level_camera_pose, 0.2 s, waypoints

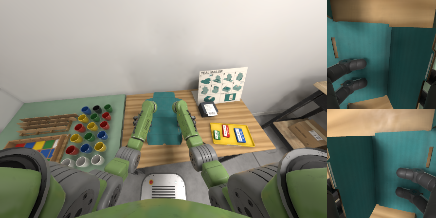R 191 779 403, 36 93 1, -93 36 0, 49, tips 18 -33 131, 18 31 131, -18 31 131, -18 -33 131. L -176 778 402, -36 93 0, -93 -36 -1, 49, tips 18 33 130, 18 -32 131, -18 -32 131, -18 33 131. Base. Head 0 54. Camera 802, 0 81 58, 100 0 0
R548695351536593501407536500049t500500500i500500500m500500500r500500500 L456695350464593500407464499049t500500500i500500500m500500500r500500500 B500500500 E500500

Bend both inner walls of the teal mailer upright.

R544694351525597500403525499046t500502499r500503500 L460694350475597500403475499047t500497500r500498500
